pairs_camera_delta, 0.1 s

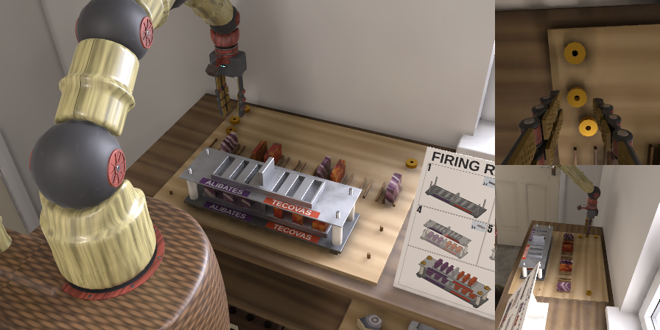R -42 -166 1615, 8 78 62, 88 24 -41, 41. Base. Camera 956, -8 -77 -63

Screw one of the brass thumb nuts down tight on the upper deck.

position x=+1 y=+2 z=+4 rotation rx=+0.8 ry=+0.0 rz=+0.0 | base forward=+0 left=+0 turn_left=+0.0
